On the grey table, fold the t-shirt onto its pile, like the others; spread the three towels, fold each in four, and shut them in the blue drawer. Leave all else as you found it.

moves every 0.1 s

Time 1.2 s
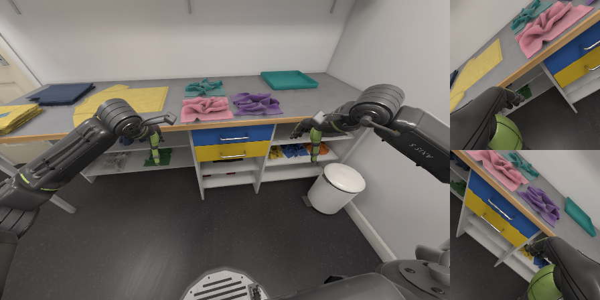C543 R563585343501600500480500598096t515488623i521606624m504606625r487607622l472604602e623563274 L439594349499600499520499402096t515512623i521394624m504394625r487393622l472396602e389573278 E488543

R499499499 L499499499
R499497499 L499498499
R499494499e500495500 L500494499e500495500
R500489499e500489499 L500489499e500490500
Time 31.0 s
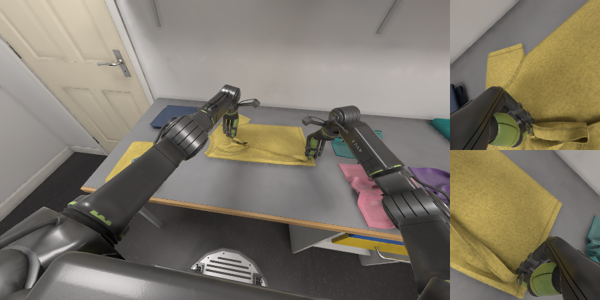C549 R591630354494591458513542590000t514541625i522552626m505552626r487547622l473549610e603585277 L508629386494591460486459410000t514457623i522448626m505457623r488453622l472451610e473564316 E509549

Le504496499
hold
L499498496500500500500
hold
L497498497
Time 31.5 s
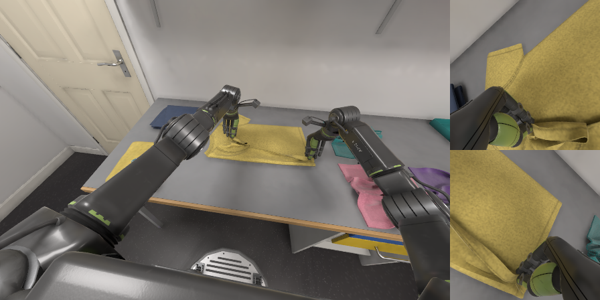C549 R591630354494591458513542590000t514541625i522552626m505552626r487547622l473549610e603585277 L508629386494591459486459410000t514457623i522448626m505457623r488453622l472451610e474563315 E509549

hold
hold
hold
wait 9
R499498500501500500500t507544473i497473486m500487493l499500500 L498498500502500499500t507461475i495529485m501507496r500499500e488514501
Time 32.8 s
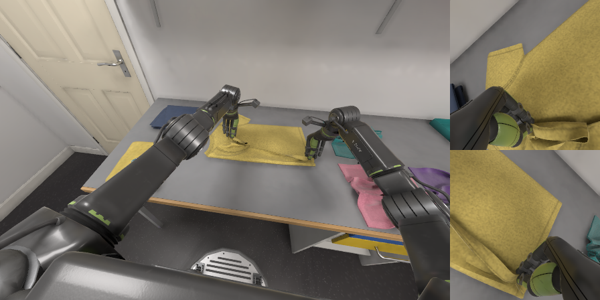C549 R591630354494591458513542590000t514541625i522552626m505552626r487547622l473549610e603585277 L508629386494591460486459410000t514457623i522448626m505457623r488453622l472451610e474564315 E509549

R499498501503500500500t505529484i498486493m499495496r499507500l499505500 L498498500505500499500t505475486i497517492m500498499r499493501l499495500e476528505
R499498501505500499500t502501497i499506500m499509499r499518502l498513501 L498500498505500499500t502501498i499496499m499480504r499484501l499485501
R499498502505500499500t501483500i500512499m500516500r500519500l499522501 L499499499506500499500t501520501i499484500m499473503r500482500l500478500
R500498502505500499500t502479500i500519499m500516500r501513499l500516500 L500498501506500499500t501525502i498481500m499480503r500483499l501483500
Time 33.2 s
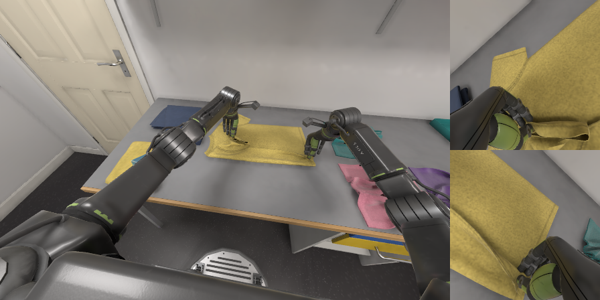C549 R591630355495593464514536592012t515535623i521560626m504563625r487564623l471566611e604586276 L508629387495595468486467407012t515464623i522438626m503437625r487437622l471434610e464574316 E509549

R500498503506500499500t501480502m500513501r501508498l500511499 L500499502506500499500t500523502i498484498m500487500r501489499l501493499
R500499503507501499500t500492500i500508500m500505500r500506499l501505499 L500500503507500499500t500508501i499494499m501495500l501495499e490507500
R500500503507501499500t500499500 L499500504508500499500i500500499
R500500504508500499500 L499499505507500498500t500498500
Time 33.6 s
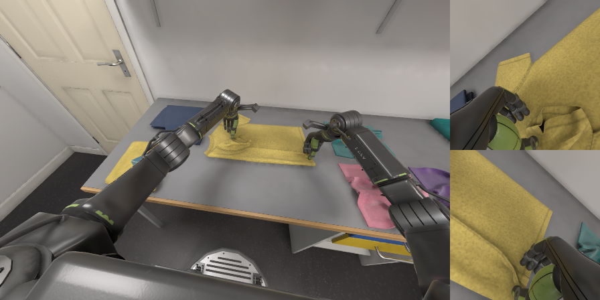C549 R592630357496597474515526595034t515522624i521571625m504571625r487571621l472573610e606587273 L508630389496597478485478404035t515479625i521428625m504429625r488429622l473427609e459578316 E509549

R500499506508500499500 L500499506507500498500l500499500
R500499509509500498500 L501498509509500499500
R501499511511500498500 L501499511510500499500
R501499512512500498500 L500499513510500498500
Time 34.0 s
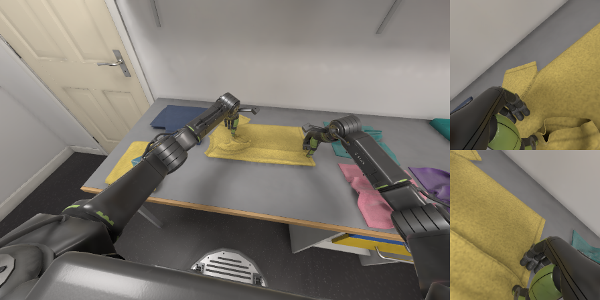C549 R592631362498599489515511598034t515522624i521571625m504571625r487571621l472573610e607589270 L509630395498600491485491402034t515477624i521429625m504429625r488429622l472426609e457581316 E509549

R501498513512500498500 L500498513509500498500
R501497512510500498500 L501496511508500499500
R501494510508500499500 L501494509508500499500
R500488509507500499500e503494501 L500488507507500499500
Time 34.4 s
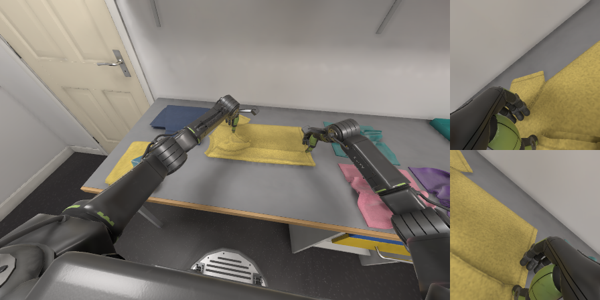C549 R593629368500600503515497599034t515523624i521571625m504571625r487571621l472573610e607590269 L510628400500600503485503401034t515477624i521429625m504429625r488429622l472426609e457582315 E509549

R500483507506500499500e505490502 L499483505506500499500
R500478506505500499500 L500478504505500499500
R500477505505500499500 L499477503505499499500
R500477504504500500500 L499477503504499499500
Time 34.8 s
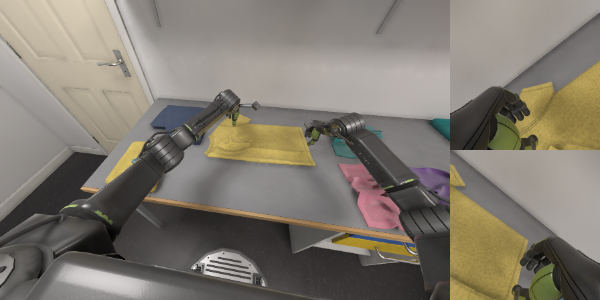C549 R594620372502599511515489598034t515523624i521571625m504571625r487571621l472573610e609587269 L510619403502599511485511402034t515477624i521429625m504429625r488429622l472426609e455581316 E509549

R500480503503500500500 L499479502503500499500
R499487501502500499500 L499487500
L499495499501500500500
R499499499
